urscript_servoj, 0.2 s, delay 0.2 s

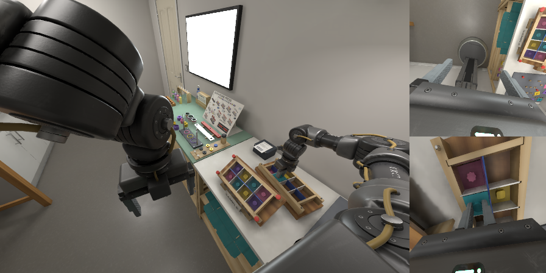R joints 57 75 -74 81 -73 -5 98, 400 -623 946, -1 0 -100, -8 -100 0, 20. L joints 137 -1 -95 120 -58 36 -140, 316 -19 1285, 0 0 -100, 0 -100 0, 110. Torso joints 878. Base. Camera 130 -36 1588, 73 -32 -60, -40 -91 0
servoj([1.0018, 1.3148, -1.2992, 1.4089, -1.2773, -0.0900, 1.7103]) # right
rq_move(208) # right
servoj([2.3874, -0.0135, -1.6580, 2.1012, -1.0092, 0.6356, -2.4465]) # left
rq_move(0) # left
set_torso([0.878])
set_base([0.000, 0.000, 0.0000])

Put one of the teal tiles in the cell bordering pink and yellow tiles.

servoj([0.9820, 1.3037, -1.3050, 1.3899, -1.2501, -0.0908, 1.6999]) # right
rq_move(255) # right
set_base([0.000, 0.000, -0.0003])
